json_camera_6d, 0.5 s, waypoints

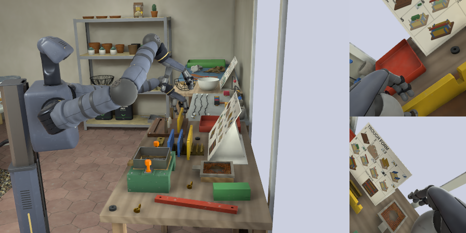R 8 -126 1494, 2 96 29, 97 -8 21, 96, tips 15 -12 123, 21 106 124, 4 106 125, -13 107 122, -28 104 102. L 36 -22 2149, 5 96 28, -99 1 14, 22, tips 15 -28 124, 24 -65 125, 6 -65 125, -10 -40 66, -21 -39 59. Base. Camera 704, -2 -96 -29
{"right": {"position": [0.008, -0.126, 1.494], "rotation": [-0.227, -0.276, 0.934, 0.974, -0.085, 0.212], "gripper": 0.096, "thumb": [0.015, -0.012, 0.123], "index": [0.021, 0.106, 0.124], "middle": [0.004, 0.106, 0.125], "ring": [-0.013, 0.107, 0.122], "little": [-0.028, 0.104, 0.102]}, "left": {"position": [0.036, -0.022, 2.149], "rotation": [-0.133, 0.281, -0.950, -0.990, 0.009, 0.142], "gripper": 0.022, "thumb": [0.015, -0.028, 0.124], "index": [0.024, -0.065, 0.125], "middle": [0.006, -0.065, 0.125], "ring": [-0.010, -0.040, 0.066], "little": [-0.021, -0.039, 0.059]}, "base": [0.000, 0.000, 0.000]}

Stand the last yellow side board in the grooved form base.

{"right": {"position": [0.008, -0.127, 1.494], "rotation": [-0.227, -0.277, 0.934, 0.974, -0.086, 0.212], "gripper": 0.096, "thumb": [0.015, -0.012, 0.123], "index": [0.021, 0.106, 0.124], "middle": [0.004, 0.106, 0.125], "ring": [-0.013, 0.107, 0.122], "little": [-0.028, 0.104, 0.102]}, "left": {"position": [0.044, -0.049, 2.049], "rotation": [-0.126, 0.283, -0.951, -0.991, 0.000, 0.131], "gripper": 0.022, "thumb": [0.015, -0.028, 0.124], "index": [0.024, -0.065, 0.125], "middle": [0.006, -0.066, 0.125], "ring": [-0.010, -0.041, 0.066], "little": [-0.021, -0.039, 0.060]}, "base": [0.000, 0.000, 0.000]}
